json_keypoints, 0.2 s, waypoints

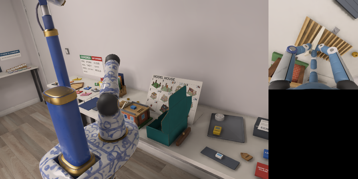R 447 427 861, 0 -1 -100, 100 0 0, 3, tips 0 -13 146, 6 6 144, -6 6 144. Base. Camera -447 -671 1548, 67 64 -38, 65 -75 -10
{"arm": {"points": [447.2, 428.5, 980.8, 435.4, 427.4, 860.8, 458.8, 427.4, 860.8], "thumb": [0.0, -13.0, 145.9], "index": [5.7, 5.7, 143.6], "middle": [-5.8, 5.6, 143.8]}, "base": [0.0, 0.0, 0.000]}

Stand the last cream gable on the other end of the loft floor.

{"arm": {"points": [447.6, 426.7, 1009.4, 437.4, 426.2, 889.4, 457.3, 424.9, 889.4], "thumb": [0.0, 1.9, 137.9], "index": [-8.1, -4.5, 133.5], "middle": [8.2, -4.5, 133.7]}, "base": [-0.1, -0.2, 0.000]}
